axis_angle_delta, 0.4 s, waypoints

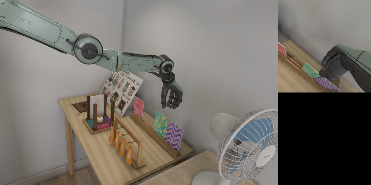R 764 402 234, -8 -7 -99, 72 69 -10, 22, tips 19 36 149, 27 76 150, 5 76 150, -16 77 145. Base. Camera 643 -491 660, -4 92 -39, 99 9 10

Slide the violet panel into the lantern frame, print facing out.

position: -0.1 0.1 0.0; rotation: -0.49 -0.87 0.01 0.1; gripper: 2.2; thumb: 0.0 0.0 0.0; index: 0.0 0.1 0.0
base: 1.3 -0.1 -5.0
